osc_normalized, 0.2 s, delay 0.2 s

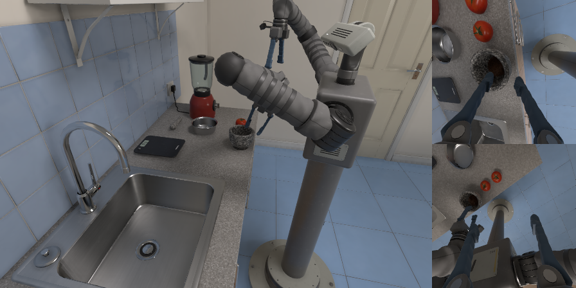R 326 -214 1298, 0 0 -100, -22 -98 0, 124. L 346 -12 1034, 32 -5 -94, -93 14 -33, 52. Camera 105 993 1563, 34 -78 -52, -91 -41 1

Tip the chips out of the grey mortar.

[0.000, 0.000, 0.000, 0.000, 0.000, 0.000, -1.00, 0.007, -0.001, -0.141, 0.000, 0.000, 0.000, 0.17]
